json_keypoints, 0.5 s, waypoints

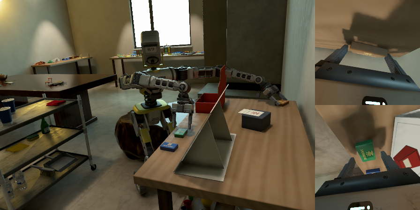R 612 -76 47, 23 -25 -94, 74 68 0, 76. L 534 716 20, 72 27 -64, -35 94 0, 110. Base. Camera 1664 -579 537, -90 32 -30, 36 93 -8
{"right": {"points": [583.9, -46.0, 160.0, 576.1, -108.5, 47.1, 647.0, -43.4, 47.2]}, "left": {"points": [448.2, 684.0, 97.3, 511.5, 777.1, 20.1, 557.1, 655.3, 20.3]}, "base": [0.0, 0.0, 0.000]}

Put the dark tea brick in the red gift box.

{"right": {"points": [584.7, -47.8, 154.1, 577.1, -110.5, 41.3, 647.9, -45.4, 41.4]}, "left": {"points": [448.2, 683.8, 97.0, 516.0, 765.2, 20.0, 552.6, 666.7, 19.8]}}
